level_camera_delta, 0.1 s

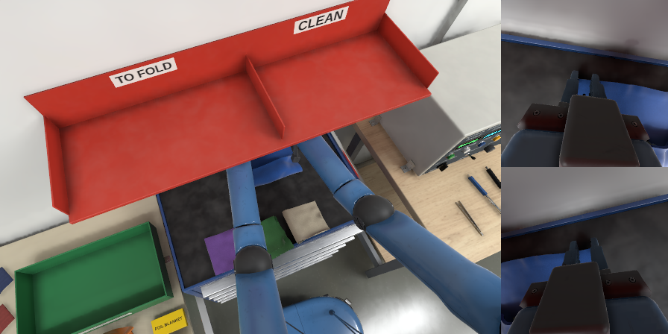R 102 971 617, -18 85 50, 94 0 33, 24. L -95 971 539, -17 84 51, 94 -1 33, 24. Base. Camera 991, -2 90 44, 100 2 0

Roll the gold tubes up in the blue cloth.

R497505500499500500497 L503504502499500500497 B500500500
